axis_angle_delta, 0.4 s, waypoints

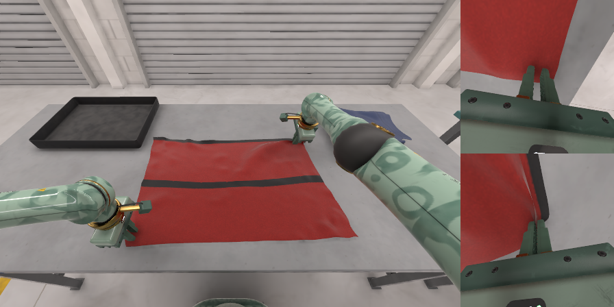R 692 -275 816, 24 1 -97, 97 2 24, 3. L 319 281 814, 0 -1 -100, -100 0 0, 12. Base. Head 0 49. Camera 151 0 1350, 66 0 -75, 0 -100 0

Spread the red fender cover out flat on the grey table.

right position: -0.2 -0.6 -0.5; rotation: -0.66 0.70 -0.26 0.3; gripper: 0.5
left position: 0.0 0.8 -0.3; rotation: 0.66 0.62 0.43 0.2
base: 0.0 0.0 0.0
head: -0.2 0.0
